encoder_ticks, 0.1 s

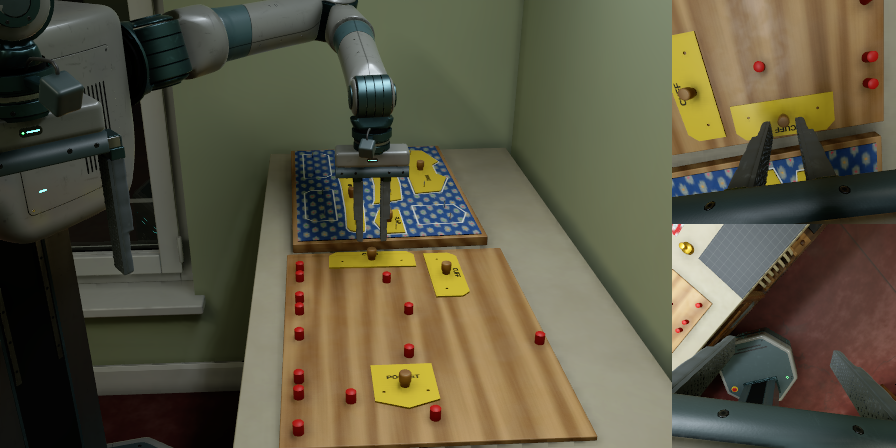R joints 110 60 -80 127 -65 105 -87, 433 -302 331, 0 0 -100, -38 -93 0, 128. L joints 104 82 -121 133 80 -76 -7, 389 420 63, 0 0 -100, -86 -51 0, 32. Torso joints 647. Base. Camera 982 -707 677, -46 78 -42, 86 50 -2
3296,2734,1139,3489,1303,3246,1057,128,3234,2976,672,3565,2954,1180,1971,32,647,0,0,2048

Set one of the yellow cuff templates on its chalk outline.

3296,2734,1139,3489,1303,3246,1057,128,3224,2974,666,3562,2942,1192,1972,32,647,0,0,2048
